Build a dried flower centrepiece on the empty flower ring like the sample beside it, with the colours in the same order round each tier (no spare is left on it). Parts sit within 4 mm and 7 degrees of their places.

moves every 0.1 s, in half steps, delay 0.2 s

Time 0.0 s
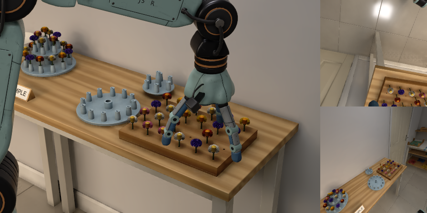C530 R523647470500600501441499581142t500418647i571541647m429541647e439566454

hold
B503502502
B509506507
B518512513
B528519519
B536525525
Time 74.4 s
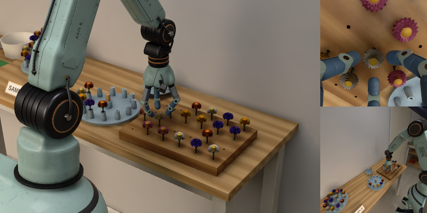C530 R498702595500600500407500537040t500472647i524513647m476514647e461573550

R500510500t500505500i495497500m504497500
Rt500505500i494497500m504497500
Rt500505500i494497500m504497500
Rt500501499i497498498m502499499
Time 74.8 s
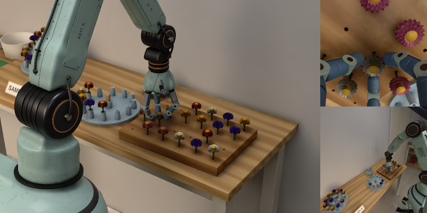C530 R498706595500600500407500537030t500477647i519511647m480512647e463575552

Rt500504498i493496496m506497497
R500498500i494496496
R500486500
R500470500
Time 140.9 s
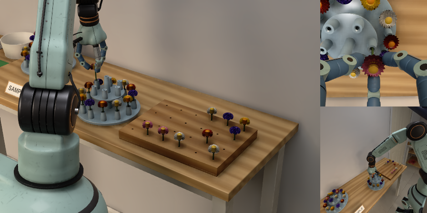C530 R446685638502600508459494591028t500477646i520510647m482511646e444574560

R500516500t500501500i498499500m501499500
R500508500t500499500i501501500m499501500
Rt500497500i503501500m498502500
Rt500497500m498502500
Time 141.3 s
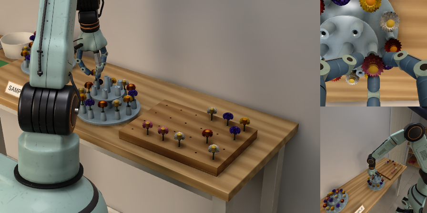C530 R446690638502600508459494591029t500476647i520511647m482511647e444575563

Ri502501500m498501500
Rt500499500m497501500
Ri501501500
R500488500
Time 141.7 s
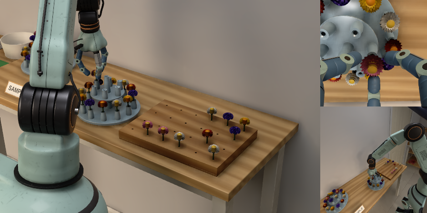C530 R446690638502600508459494591035t500473647i522512647m480512647e444576563

R500472500m499501500
R513460495498500501500t500499500i501501500m498501500
R535456485
R561468475498502501500
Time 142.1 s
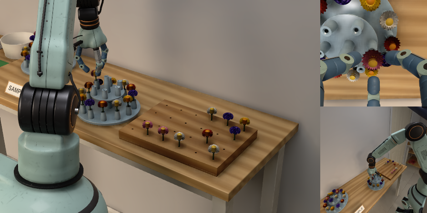C530 R446686638502600508459494591037t500473647i523513647m477513647e444575561

R583486464498502501500
R595502458497502499500
R599508456497502499500
R598510458
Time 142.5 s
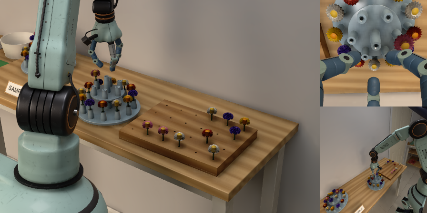C530 R461681632501600507460494592039t500472647i524513647m476514647e447572555

R598512458497500499500
R597512457496502500500
R597512457
R598512458
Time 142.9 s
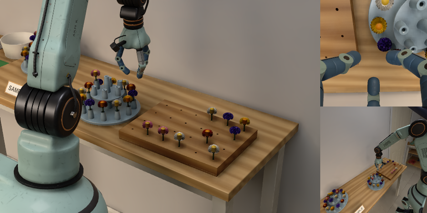C530 R482683623501600505461495592039t500472647i524513647m476514647e453572553

R596512459497502499500
R597512457
R597512457
R598510458497502499500
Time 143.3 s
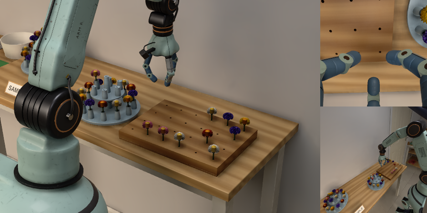C530 R504686614500600504462497593039t500472647i524513647m476514647e460574553

R598512458
R598512458
R595512458497502499500
R594514459
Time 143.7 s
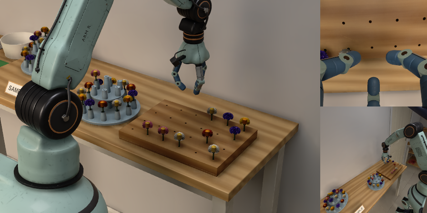C530 R526688605500600503463497593039t500472647i524513647m476514647e470578554

R591518462
R568524471497500499500
R542530481
R518522492
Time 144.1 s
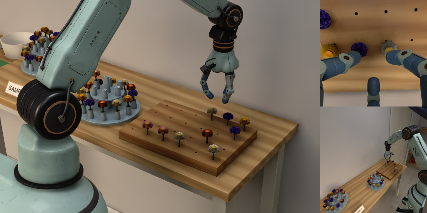C530 R546692597500600502464498593039t500472647i524513647m476514647e482584554

R506510499
R500502500499500498500
R500500500
hold
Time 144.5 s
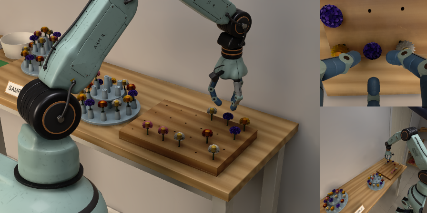C530 R550696595500600501464499593039t500472647i524513647m476514647e486588555

R500506500
R499516498
R499526498
R499532498
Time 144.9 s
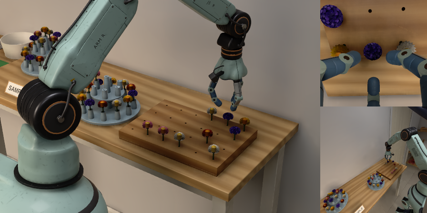C530 R549697595500600500464500593039t500472647i524513647m476514647e486588555

R499534498
R500530500t500501500i498499500m501499500
R500522500t500505500i494497500m505497500
R500512500
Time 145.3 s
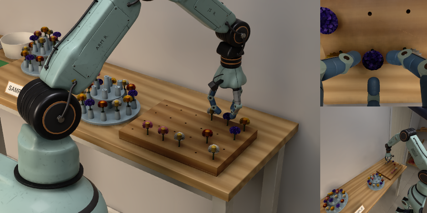C530 R549703595500600500464500593039t500472647i524513647m476514647e488590556

R500504500t500505500i494497500m505497500
Rt500505500i494497499m505497500
Rt500502499i496498498m503498498
Rt500504498i493496497m506496497
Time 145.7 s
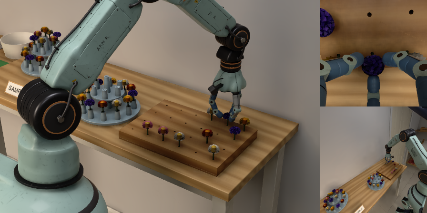C530 R549706595500600500464500593029t500477647i519511648m480511647e489592557

hold
R500492500i494497497m506497497
R500476500
R498454501
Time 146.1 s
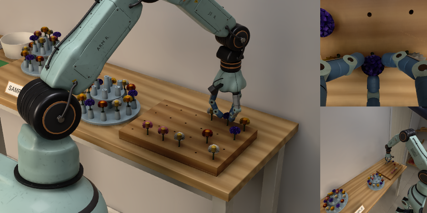C530 R549706595500600500464500593028t500477647i518510647m481511647e489592557

R496436500
R481422506500502500500
R461414513
R440422520
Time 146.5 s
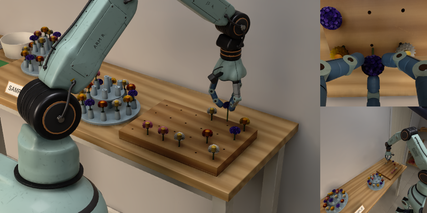C530 R549694595500600500464500593027t500477647i518510647m481511646e486588555

R422436525498502501500
R411454530
R406466532
R404476533501502502500
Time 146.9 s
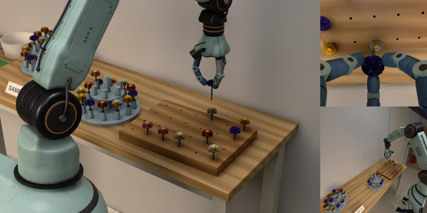C530 R534679600501600500465500594027t500477647i518510647m481511646e474579551

R401482533
R400488534
R401492535
R401496535500502500500
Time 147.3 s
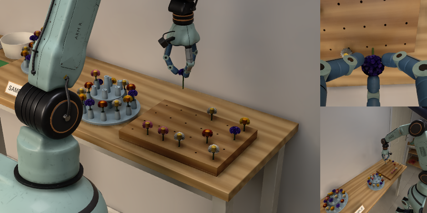C530 R513674606501600500466500594027t500477647i518510647m481511646e462573548

R400496534
R400494534501502502500
R400496534
R401496535
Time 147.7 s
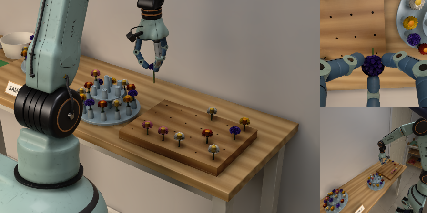C530 R491672613501600500467501595027t500477647i518510647m481511646e454569546

R399496536501502502500
R400496534
R401498533t500505498m505497498
R404504533501502502500
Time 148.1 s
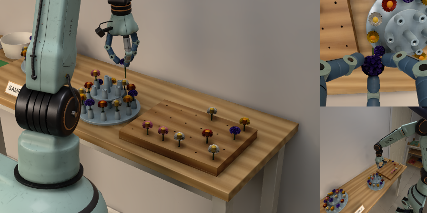C530 R468671621501600500469500595027t500477647i518510647m481511646e448568546

R409514533
R433526524
R464534513
R487528505
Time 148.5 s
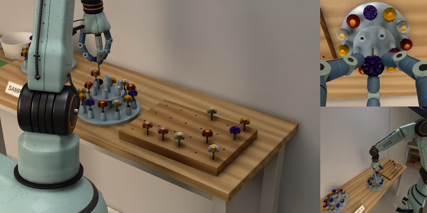C530 R448673627501600500470500595027t500478646i518510647m481511646e445569549

hold
R502504499
hold
hold
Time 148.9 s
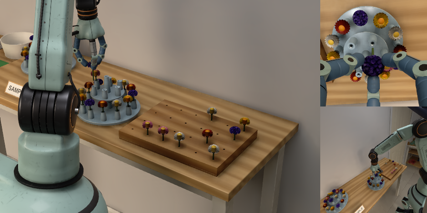C530 R445678628501600500470500595027t500478646i518510647m481511646e444570553

R499502498502500499500
R497506495503500498500
R497512495505500497500
R498516497
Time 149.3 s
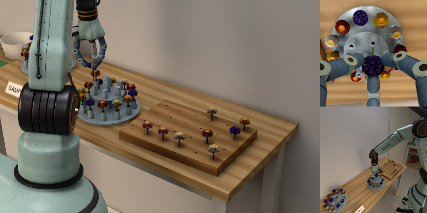C530 R445678628501600501470499595027t500478646i518510647m481511646e444570552

R499520498502500499500
R500522500
R500524500
R500526500
